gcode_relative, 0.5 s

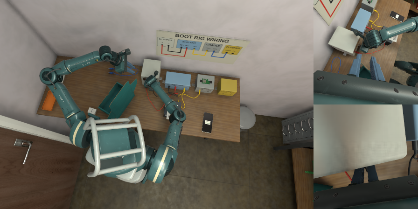R 545 49 48, 19 3 -98, 25 -97 2, 11. L 482 153 357, 24 -50 -83, -90 -43 0, 24. Base. Camera 39 -193 1322, 29 12 -95, 40 -92 0

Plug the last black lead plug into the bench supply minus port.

T1 G91 G1 X5.7 Y1.1 Z-0.2 A0.0 B0.0 C0.0 S0.0
